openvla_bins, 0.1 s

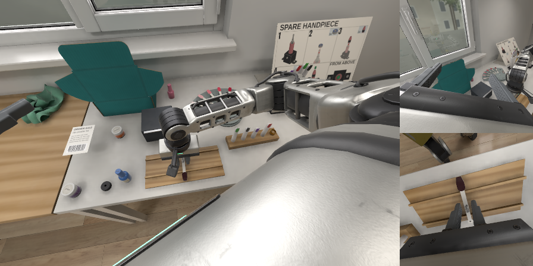R -59 97 529, 0 56 83, -99 12 -8, 23. L -315 -70 223, 41 -71 57, 83 55 9, 110. Base. Head -33 56. Camera 526, 0 -56 -83

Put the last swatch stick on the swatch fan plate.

128 129 130 128 128 128 53 128 128 128 128 128 128 255 128 128 128 128 128
